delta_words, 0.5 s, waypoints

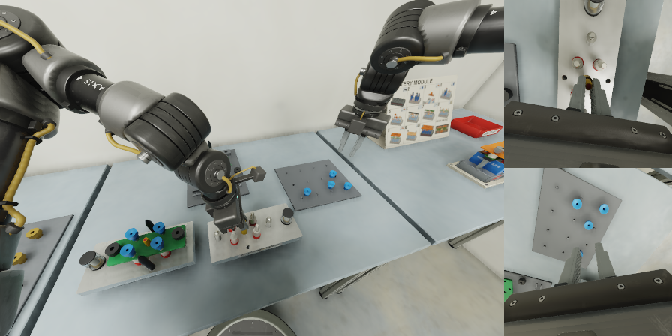R 290 309 411, 0 100 0, 77 0 -64, 24. L -23 393 218, 29 95 4, 14 0 -99, 10. Base. Head 1 43. Camera 1353, 0 68 73, 100 0 0

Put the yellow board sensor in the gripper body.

R right 0 L right 0 open 15 E499500
